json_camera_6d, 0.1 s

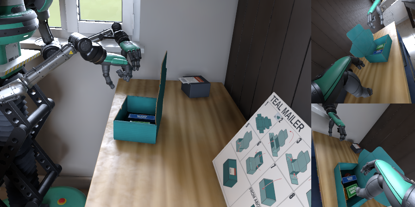R -132 -80 1028, 15 81 57, 73 -48 48, 47, tips 15 16 124, 23 78 125, 6 77 125, -10 40 66, -22 39 59. L -116 -168 1352, 16 98 16, -54 -5 84, 71, tips 15 -4 125, 24 -89 125, 6 -89 125, -10 -40 66, -21 -40 59. Base. Camera 1419, 5 -90 -43
{"right": {"position": [-0.132, -0.080, 1.028], "rotation": [-0.662, -0.346, 0.665, 0.735, -0.475, 0.484], "gripper": 0.047, "thumb": [0.015, 0.016, 0.124], "index": [0.023, 0.078, 0.125], "middle": [0.006, 0.077, 0.125], "ring": [-0.010, 0.040, 0.066], "little": [-0.022, 0.039, 0.059]}, "left": {"position": [-0.116, -0.168, 1.352], "rotation": [-0.824, 0.216, -0.524, -0.544, -0.046, 0.838], "gripper": 0.071, "thumb": [0.015, -0.004, 0.125], "index": [0.024, -0.089, 0.125], "middle": [0.006, -0.089, 0.125], "ring": [-0.010, -0.040, 0.066], "little": [-0.021, -0.040, 0.059]}, "base": [0.000, 0.000, 0.000]}

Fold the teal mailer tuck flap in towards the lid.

{"right": {"position": [-0.131, -0.078, 1.025], "rotation": [-0.662, -0.348, 0.664, 0.735, -0.476, 0.483], "gripper": 0.047, "thumb": [0.015, 0.016, 0.124], "index": [0.023, 0.078, 0.125], "middle": [0.006, 0.077, 0.125], "ring": [-0.010, 0.040, 0.066], "little": [-0.022, 0.039, 0.060]}, "left": {"position": [-0.115, -0.167, 1.350], "rotation": [-0.824, 0.217, -0.523, -0.544, -0.048, 0.837], "gripper": 0.071, "thumb": [0.015, -0.004, 0.125], "index": [0.024, -0.090, 0.125], "middle": [0.006, -0.090, 0.125], "ring": [-0.010, -0.040, 0.066], "little": [-0.021, -0.040, 0.059]}, "base": [-0.005, 0.027, -0.033]}
